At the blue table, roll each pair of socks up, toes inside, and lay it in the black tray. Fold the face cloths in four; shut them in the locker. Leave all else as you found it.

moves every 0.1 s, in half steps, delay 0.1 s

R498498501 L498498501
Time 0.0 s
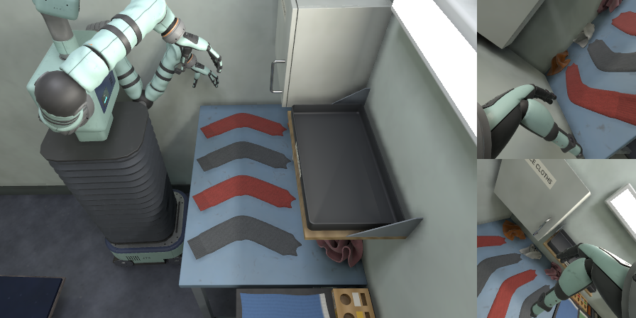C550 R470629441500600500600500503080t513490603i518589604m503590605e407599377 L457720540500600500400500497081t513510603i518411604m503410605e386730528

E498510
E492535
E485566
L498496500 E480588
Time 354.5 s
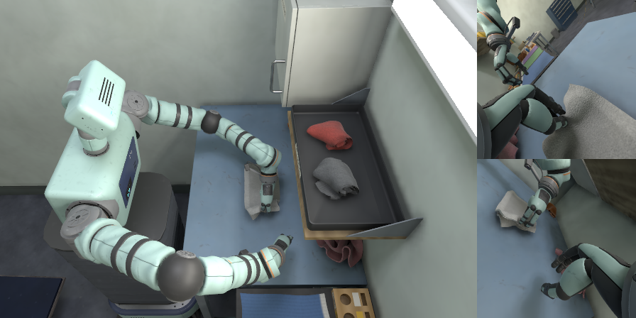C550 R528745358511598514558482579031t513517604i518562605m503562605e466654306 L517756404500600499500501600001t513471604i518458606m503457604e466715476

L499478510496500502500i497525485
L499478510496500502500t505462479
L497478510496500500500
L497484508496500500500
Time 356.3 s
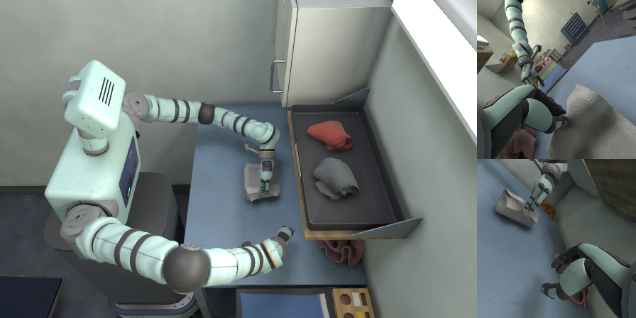C550 R530744364511598516557481580031t513517604i518562605m503562605e468655310 L517744417500597476500524597001t513471605i519458606m505457606e460716490

R504494518 L496492540482500500500
R502494516502500498500 L496492540482500500500
R502494516 L498494538482500500500t505462479
R502496516 L499500534486500501500
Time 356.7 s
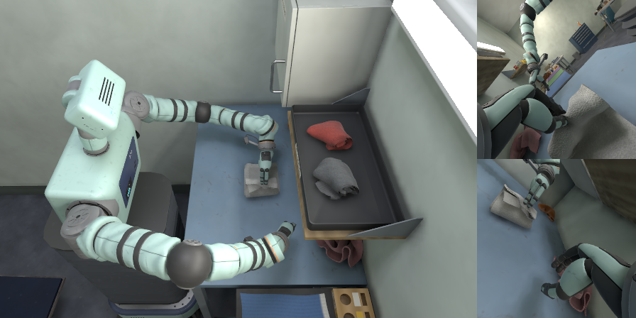C550 R531743369512598517557480579031t513517604i518562605m503562605e469655312 L517743425500593463500537593001t513470605i519457606m505456606e455719495

R504496516 L497506530488500499500
R504494516502500498500 L497510528488500499500
R504494516 L497508528490502501500m499515491
R502494516 L497508528490500501500
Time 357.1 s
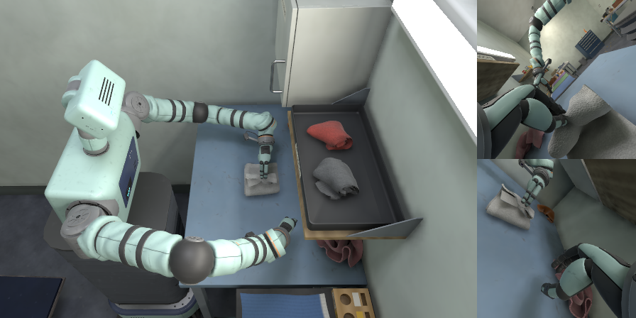C550 R533743372512598518557478579031t513517604i518562605m503562605e470656314 L517744432500588453500547588001t513470605i519457606m505456606e451722497

R502494516 L497508528488500499500i495527484
R504494516502500498500 L497508530488500499500
R504494516 L497510528490500501500
R502494516 L498516526490500501500
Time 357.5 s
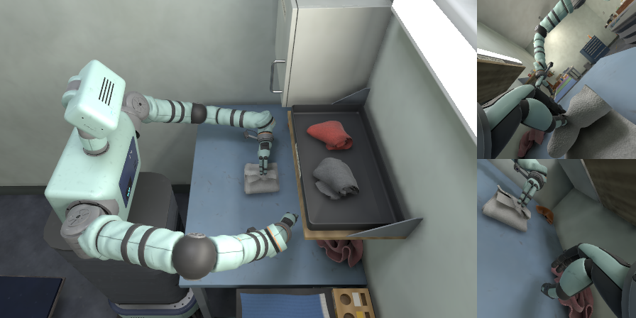C550 R534742376513597518557478579031t513517604i518562605m503562605e471657317 L517746439500584446500554584000t513469605i519457606m504456606e449724498

R502494516 L498522526490500499500
R504496516502500498500 L498524526492500499500
R504494516 L498524524492500499500
R502494516 L498526524492500499500e506512478
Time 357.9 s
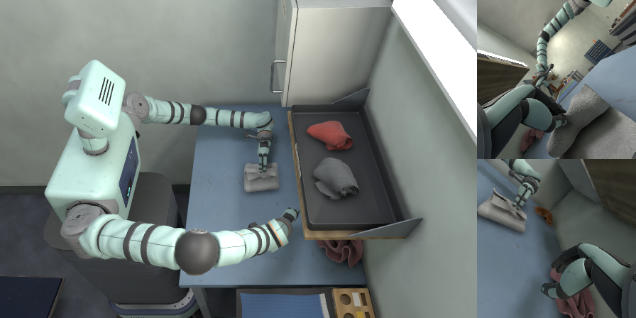C550 R536742380514597519557476579031t513517604i518562605m503562605e472657319 L517751445500580440500560580000t513469605i519456606m504456606e448725497

R502494516 L498522522492500499500i495528484e506512474
L497512512e507506485
hold
hold
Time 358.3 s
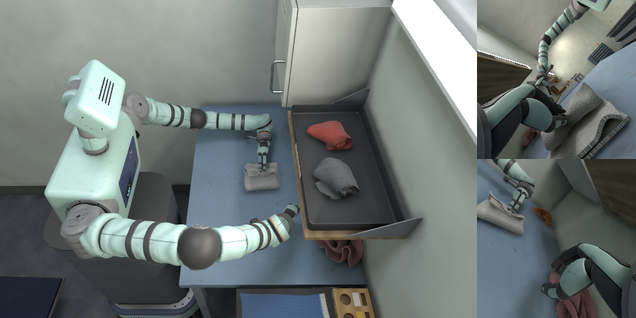C550 R537741383514597519557476579031t513517604i518562605m503562605e473658322 L517756449500576435500565576000t513469605i519456606m504456606e448728494

hold
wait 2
R498498498 L498498498
hold
hold
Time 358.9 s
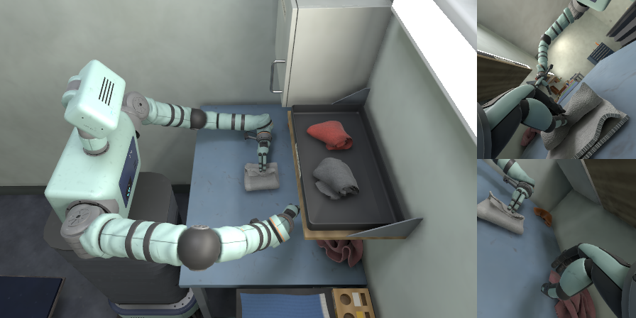C550 R537741383514597519557476579031t513517604i518562605m503562605e473658322 L517756449500577436500564577000t513469605i519456606m504456606e448728494

L496496498
Lt504469483i496523487m500511493
L498496500502500500500t501489495i498505497m499497498
L498498500504500500500t499512500i499485500m499485499
Lt499519500i500480500m499481499
L498496500502500500500t500521500i499479498m499481499
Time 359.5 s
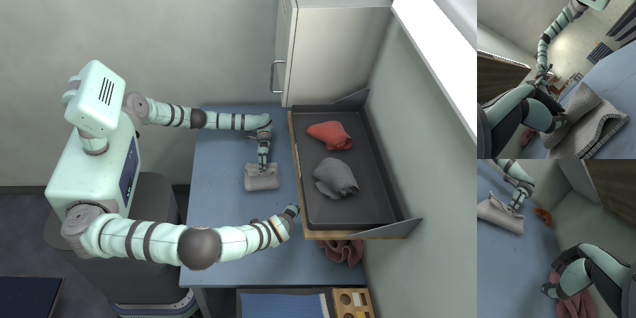C550 R537741383514597519557476579031t513517604i518562605m503562605e473658322 L517757449500578437500563578006t513469604i518452606m504451605e448728494

L498494500504500500500t500513500i500487499m500489500
L496494502504500500500t500504500i500496499m500496500
L496494504504500498500
L498492504506500499500m500501500
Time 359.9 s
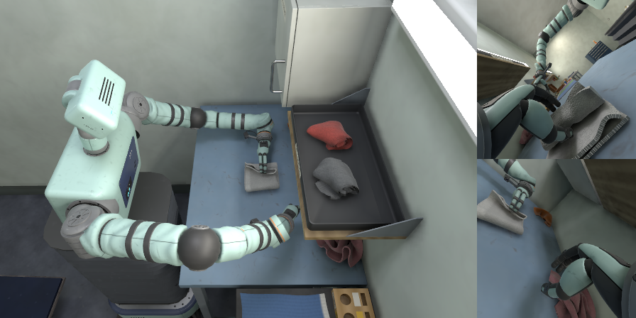C550 R537741383514597519557476579031t513517604i518562605m503562605e473658322 L517756449500579439499561579042t512488604i518433605m503433605e448727495

L498492502506500501500
L498492502506500501500
L498492502506500501500
L498492502506500501500
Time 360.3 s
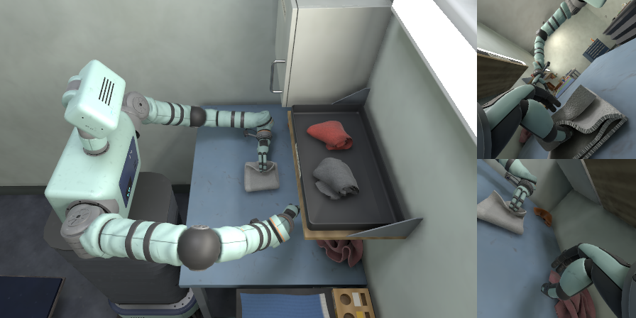C550 R537741383514597519557476579031t513517604i518562605m503562605e473658322 L517756450500582442500558582041t512487604i518434605m503434605e447726496

L498492504504500498500
L498492504504500498500
L498492504506500501500
L497492508506500501500
